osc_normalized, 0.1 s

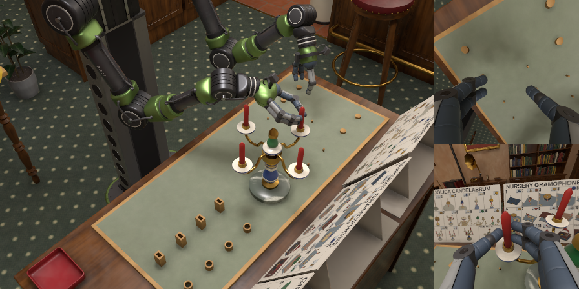R 675 84 253, 94 14 -31, 15 -99 0, 12, tips 0 -14 146, 12 15 147, -12 14 146. L 523 331 144, 1 0 -100, 87 -50 1, 65, tips 0 41 145, 12 -40 146, -12 -40 147. Base. Camera 1182 -725 1112, -50 48 -72, 72 70 -4

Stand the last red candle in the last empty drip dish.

[0.000, 0.000, 0.000, 0.000, 0.000, 0.000, 0.73, 0.000, -0.011, 0.001, 0.000, 0.011, 0.001, 0.000, 0.009, 0.000, 0.000, 0.000, 0.000, 0.000, 0.000, 0.000, -0.03, 0.000, 0.000, 0.000, 0.000, 0.000, 0.000, 0.000, 0.000, 0.000, 0.000, 0.000, 0.000]
